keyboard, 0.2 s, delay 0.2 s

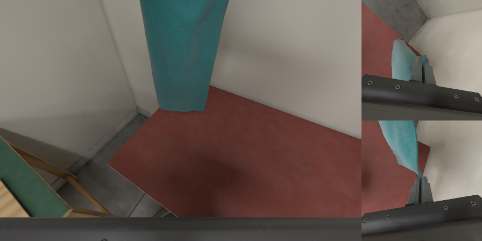R 127 34 471, -10 90 43, 0 -43 90, 2. L -121 53 472, -17 89 42, 0 -42 91, 3. Base. Head 0 52. Camera 578, 0 79 62, 100 0 0

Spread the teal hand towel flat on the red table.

L> x3
